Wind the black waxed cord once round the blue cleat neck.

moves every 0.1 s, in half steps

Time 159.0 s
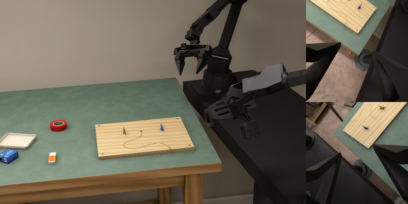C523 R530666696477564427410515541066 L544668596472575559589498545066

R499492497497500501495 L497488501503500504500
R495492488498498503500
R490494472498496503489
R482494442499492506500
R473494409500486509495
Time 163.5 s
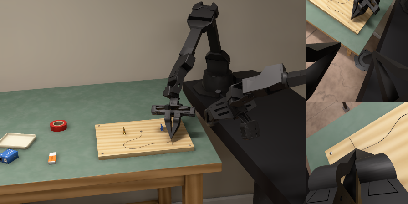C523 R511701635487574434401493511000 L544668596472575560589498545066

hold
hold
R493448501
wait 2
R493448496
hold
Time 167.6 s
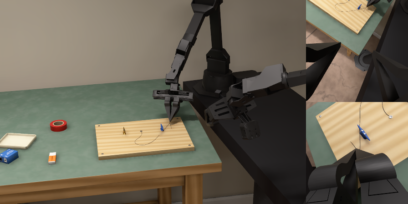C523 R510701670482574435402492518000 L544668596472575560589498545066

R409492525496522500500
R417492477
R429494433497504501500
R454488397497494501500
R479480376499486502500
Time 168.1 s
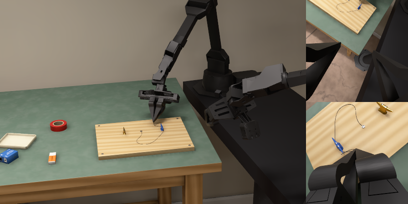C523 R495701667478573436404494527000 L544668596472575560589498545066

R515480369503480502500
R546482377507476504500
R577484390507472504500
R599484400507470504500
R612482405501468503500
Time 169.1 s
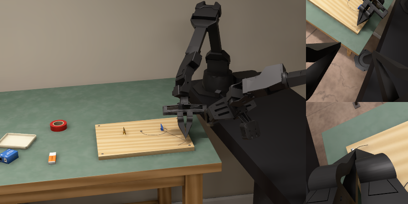C523 R525699630499574433400493494000 L544668596472575560589498545066

R565498440493484501500
R555500450496488500500
R538496464
hold
hold
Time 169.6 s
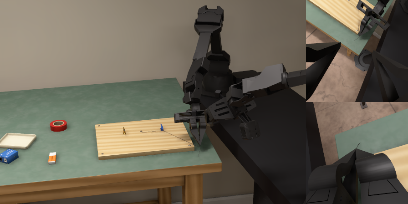C523 R535702622504574432401493487000 L544668596472575560589498545066

hold
hold
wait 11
R502486492496498500510
hold
R502486492
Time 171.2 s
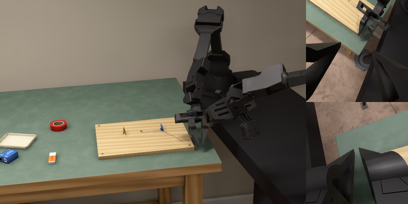C523 R535702622504573432401493486010 L544668596472575560589498545066

R499486493497500501500
R498474492496500503503
R493434492489502503500
R490392494485502503525
R489362508482502504500
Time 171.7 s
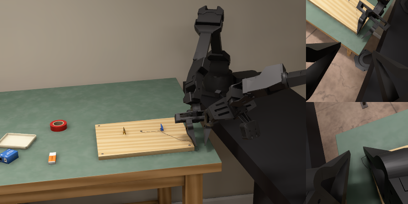C523 R535701622504574433401494486038 L544668596472575560589498545066

R486338524478502502525
R491340545478502502500
R494354561479500500503
R497372560481500501500
R498392554483500502500
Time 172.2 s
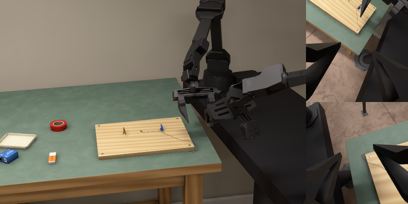C523 R534683628505569428401493487066 L544668596472575560589498545066

R498418536
hold
hold
hold
hold
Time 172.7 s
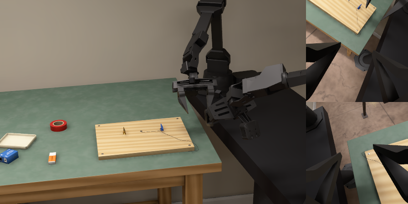C523 R534677634505567426401493488066 L544668596472575560589498545066

hold
hold
hold
hold
hold
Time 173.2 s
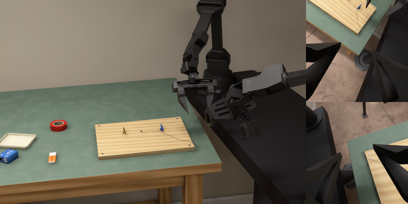C523 R534677634505567426401493488066 L544668596472575560589498545066

done
